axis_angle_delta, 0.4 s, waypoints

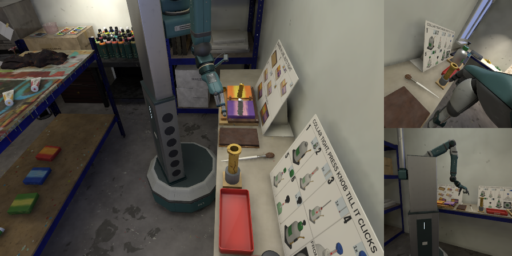R 40 -456 200, 18 -16 -97, -35 -93 9, 71, tips 15 -12 123, 15 105 123, 6 43 74. Base. Camera -360 -1125 735, 29 72 -64, 91 -42 -6

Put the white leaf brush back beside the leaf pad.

position: -1.8 2.4 1.7; rotation: 0.20 0.98 0.08 2.8; gripper: 7.1; thumb: 0.0 0.0 0.1; index: 0.0 0.0 0.0; middle: 0.0 0.0 0.0
base: 0.0 0.0 0.0
